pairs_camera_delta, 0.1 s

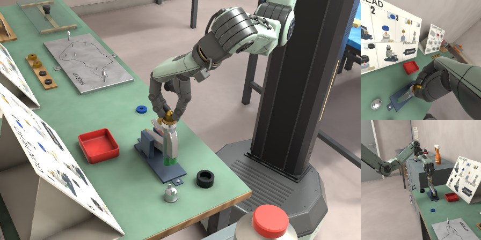R -23 -21 962, -5 80 60, -85 -35 40, 14, tips 20 40 149, 31 73 150, 8 73 150, -13 48 80. Base. Camera 747, 5 -80 -60

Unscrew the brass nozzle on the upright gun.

position x=+0 y=+0 z=+0 rotation rx=+0.2 ry=-2.8 rz=-2.1 grip=-14 thumb thumb_x=+0 thumb_y=+2 thumb_z=-1 index index_x=+0 index_y=-4 index_z=+0 middle middle_x=+0 middle_y=-2 middle_z=-1 ring ring_x=+0 ring_y=+0 ring_z=+0 | base forward=+0 left=+0 turn_left=+0.0
